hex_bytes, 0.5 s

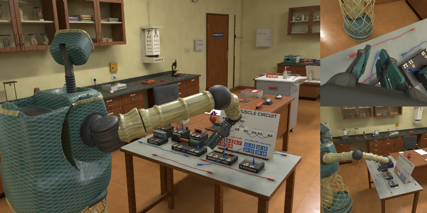R 287 663 1646, -65 75 -9, -14 -1 99, 25. Base. Camera 817, -1 24 97, 100 4 0

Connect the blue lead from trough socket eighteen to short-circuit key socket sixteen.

773954B8264EA67997AE8800800800
